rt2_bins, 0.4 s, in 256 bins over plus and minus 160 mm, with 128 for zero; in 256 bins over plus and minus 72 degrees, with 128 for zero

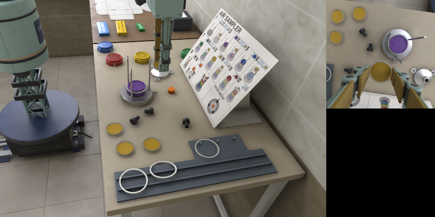R 626 -642 191, 2 -2 -100, -1 100 -2, 54. Base. Camera 430 -1359 632, 22 72 -66, 97 -23 7

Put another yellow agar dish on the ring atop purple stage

0 78 163 127 128 128 128 181 128 128 128
